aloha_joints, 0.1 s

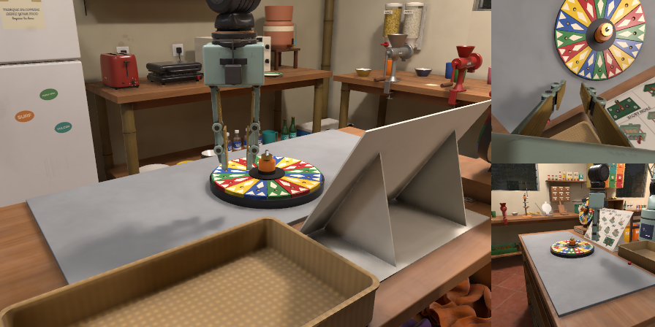R joints -10 41 117 -2 22 51, 698 118 142, 1 -1 -100, -62 -79 1, 41. Torso joints 249. Base. Camera 6 592 431, 76 -55 -34, -59 -81 -1
[-0.183, 0.712, 2.046, -0.042, 0.378, 0.887, 0.23, 0.249, 0.000, 0.000, 0.000]

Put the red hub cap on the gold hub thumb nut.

[-0.262, 0.702, 2.078, 0.002, 0.366, 0.745, 0.23, 0.249, 0.000, 0.000, 0.000]
